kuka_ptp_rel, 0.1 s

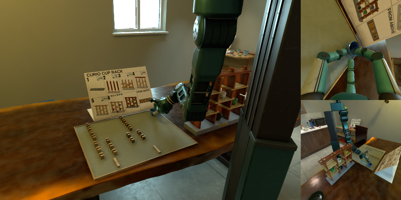R joints 75 15 81 42 -89 19, 325 -447 55, 51 -57 -64, -44 -81 38, 26, tips 0 -22 153, 18 11 152, -18 11 153. Torso joints 707. Base. Camera 125 656 605, 20 -90 -39, -98 -22 2

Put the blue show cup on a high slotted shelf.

PTP_REL {A1 -0.11, A2 0.43, A3 -2.06, A4 0.06, A5 1.29, A6 -1.02}
GRIP(25.8)
